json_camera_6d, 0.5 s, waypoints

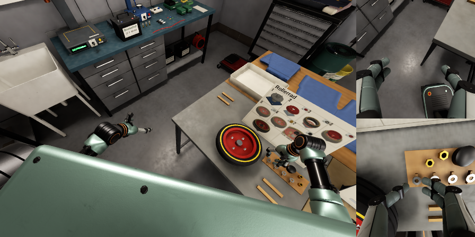R 526 224 732, -1 51 86, 64 66 -39, 25, tips 0 -22 145, 12 21 146, -12 21 147. L -211 39 730, 25 -8 97, 92 34 -21, 107, tips 0 63 145, 12 -61 147, -12 -62 147. Base. Camera 797, 0 -51 -86
{"right": {"position": [0.526, 0.224, 0.732], "rotation": [0.771, -0.542, 0.333, 0.637, 0.665, -0.391], "gripper": 0.025, "thumb": [0.000, -0.022, 0.145], "index": [0.012, 0.021, 0.146], "middle": [-0.012, 0.021, 0.147]}, "left": {"position": [-0.211, 0.039, 0.730], "rotation": [0.312, -0.937, -0.154, 0.918, 0.340, -0.206], "gripper": 0.107, "thumb": [0.000, 0.063, 0.145], "index": [0.012, -0.061, 0.147], "middle": [-0.012, -0.062, 0.147]}, "base": [0.000, 0.000, 0.000]}

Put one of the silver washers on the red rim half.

{"right": {"position": [0.526, 0.240, 0.758], "rotation": [0.768, -0.549, 0.329, 0.640, 0.659, -0.395], "gripper": 0.026, "thumb": [0.000, -0.022, 0.146], "index": [0.012, 0.021, 0.147], "middle": [-0.012, 0.021, 0.147]}, "left": {"position": [-0.211, 0.039, 0.730], "rotation": [0.312, -0.937, -0.155, 0.918, 0.340, -0.207], "gripper": 0.107, "thumb": [0.000, 0.063, 0.145], "index": [0.012, -0.061, 0.147], "middle": [-0.012, -0.062, 0.146]}, "base": [0.000, 0.000, 0.000]}
